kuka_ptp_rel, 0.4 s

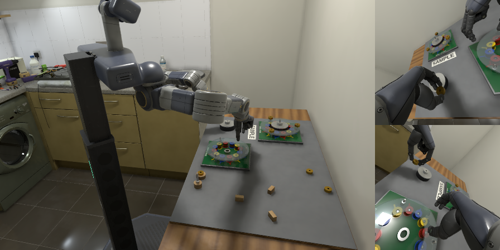R joints 76 96 -109 106 101 -32 -16, 460 -266 104, 3 3 -100, 80 61 4, 54, tips 15 12 125, 24 82 126, 6 81 125, -10 40 66, -22 39 60. L joints 18 69 -84 98 41 -75 53, 484 -41 106, -1 0 -100, -90 44 0, 17, tips 15 -30 124, 24 -63 125, 6 -61 125, -10 -40 59, -21 -39 54. Torso joints 614. Base. Camera -249 -1078 707, 42 78 -45, 86 -50 -6

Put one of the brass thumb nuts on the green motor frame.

R: PTP_REL {A1 2.01, A2 -3.46, A3 3.74, A4 -15.83, A5 7.71, A6 -7.05, A7 -10.65}
R: GRIP(54.6)
L: PTP_REL {A1 -19.34, A2 0.61, A3 1.07, A4 -5.56, A5 -4.59, A6 -6.58, A7 12.87}
L: GRIP(2.5)
L: SET_thumb({thumb_x 0.6, thumb_y 1.4, thumb_z 0.2})
L: SET_ring({ring_x 0.1, ring_y -0.9, ring_z -1.6})
L: SET_little({little_x -0.8, little_y -1.9, little_z -2.1})
